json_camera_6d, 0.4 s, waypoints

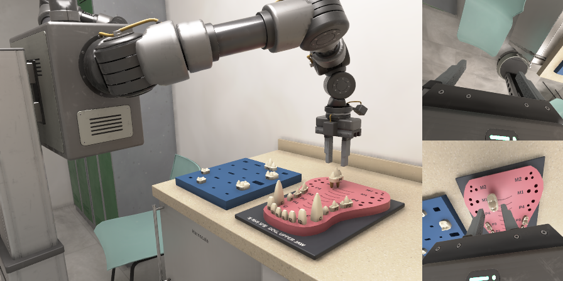R 350 55 930, 5 97 22, 60 15 -78, 37. L -353 -179 1413, 5 97 23, 65 14 -75, 110. Base. Camera 400, -5 -97 -23
{"right": {"position": [0.350, 0.055, 0.930], "rotation": [0.796, -0.176, 0.578, 0.602, 0.145, -0.785], "gripper": 0.037}, "left": {"position": [-0.353, -0.179, 1.413], "rotation": [0.760, -0.187, 0.622, 0.648, 0.143, -0.748], "gripper": 0.110}, "base": [0.000, 0.000, 0.000]}

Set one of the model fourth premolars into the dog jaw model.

{"right": {"position": [0.353, 0.102, 0.940], "rotation": [0.791, -0.178, 0.585, 0.609, 0.143, -0.780], "gripper": 0.037}, "left": {"position": [-0.353, -0.180, 1.413], "rotation": [0.760, -0.187, 0.622, 0.648, 0.143, -0.748], "gripper": 0.110}, "base": [0.000, 0.000, 0.000]}
